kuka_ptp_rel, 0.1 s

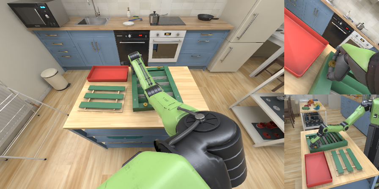R joints 48 18 59 -73 20, 701 -366 52, 0 0 -100, 87 -50 0, 13, tips 17 27 106, 18 67 107, 7 44 74, -10 41 67. Torso joints 686. Base. Head -35 52. Camera 112 -43 585, 51 -35 -79, -57 -82 0

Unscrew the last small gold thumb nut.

GRIP(0.0)
SET_thumb({thumb_x -0.3, thumb_y 1.0, thumb_z -0.3})
SET_index({index_x 0.5, index_y -1.0, index_z -0.6})
